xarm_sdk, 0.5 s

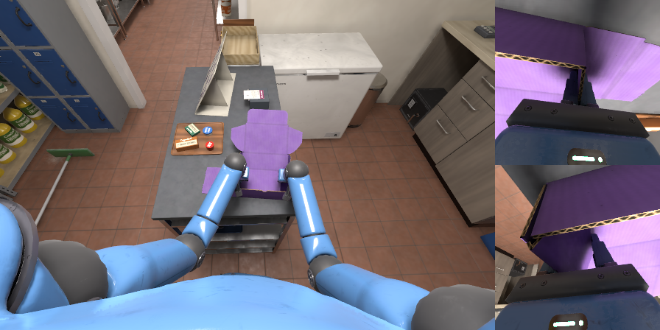R 570 -120 28, 37 1 -93, -1 100 1, 50. L 554 95 19, 25 2 -97, -2 100 2, 7. Base. Camera 99 6 837, 55 6 -83, 10 -99 0
right.set_servo_cartesian([569.7, -120.2, 28.1, 179.5, 21.8, -179.6])
right.set_gripper_position(453)
left.set_servo_cartesian([553.5, 95.0, 19.4, 178.8, 14.7, -179.2])
left.set_gripper_position(60)
base.move(0.0, 0.0, 0.0)

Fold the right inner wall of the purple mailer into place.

right.set_servo_cartesian([570.9, -120.1, 61.0, 179.8, 21.9, -179.7])
right.set_gripper_position(526)
left.set_servo_cartesian([553.8, 96.2, 15.8, 180.1, 14.8, -179.2])
left.set_gripper_position(0)
base.move(0.0, 0.1, 0.0)
